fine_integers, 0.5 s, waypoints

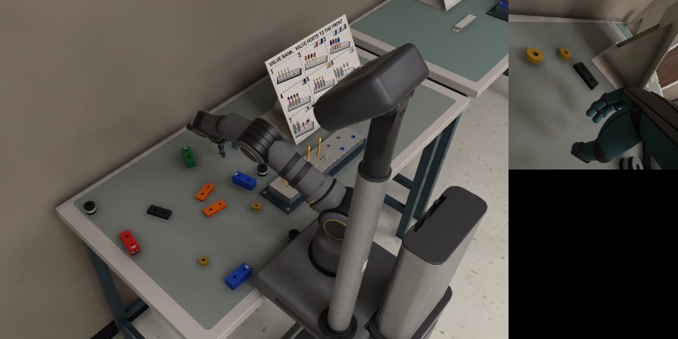R 573 -114 40, 0 0 -100, 2 -100 0, 40, tips 13 13 104, 20 65 105, 5 66 105. Base. Camera -310 700 1173, 48 -51 -71, -73 -69 0
57341,-11415,3997,31402,328,35,3988,1278,1307,10427,1996,6542,10534,542,6567,10509,0,0,0

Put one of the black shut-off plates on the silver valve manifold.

56448,8864,5396,31173,3781,49,4045,1285,1297,10427,1991,6626,10507,540,6607,10486,3,14,-1
